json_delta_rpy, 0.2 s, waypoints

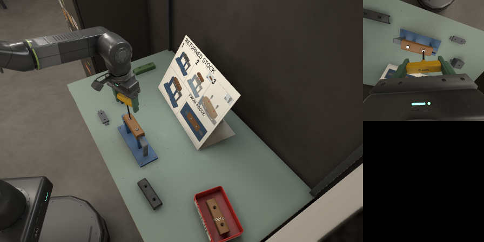R 506 269 229, 0 0 -100, -76 65 0, 75. Base. Camera 640 -331 865, 7 62 -78, 100 -8 2

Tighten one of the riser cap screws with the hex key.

{"arm": {"position": {"x": 0.0, "y": 0.9, "z": 8.6}, "rotation": {"roll": -0.4, "pitch": -0.1, "yaw": 9.4}, "grip": 0.59}, "base": {"forward": -0.2, "left": 0.0, "turn_left": 0.0}}
